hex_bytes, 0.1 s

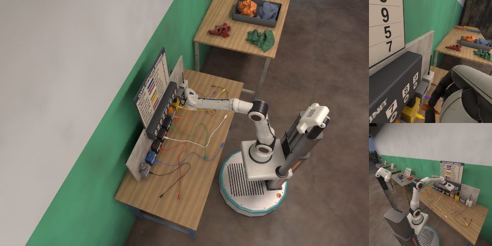R -108 1572 1097, -43 89 14, 29 -1 96, 0, tips 24 52 154, 26 79 157, 9 64 88, -14 61 80, -31 60 72. Base. Camera 1819, -5 87 50, 100 5 0

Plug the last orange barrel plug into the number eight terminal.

8078047FF800800800FFF800800800800800800800800800800800800800800800800800800
